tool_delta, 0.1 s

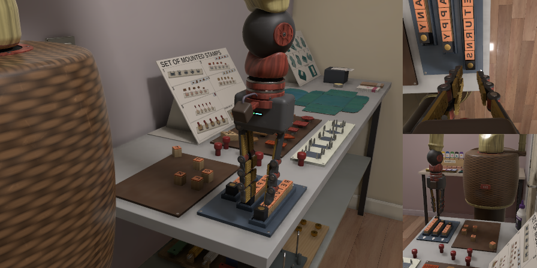R 107 321 637, 0 100 0, 86 0 -51, 27. Camera 395, 0 32 95, 100 -1 0

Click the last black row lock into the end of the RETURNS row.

R487492459500500500533
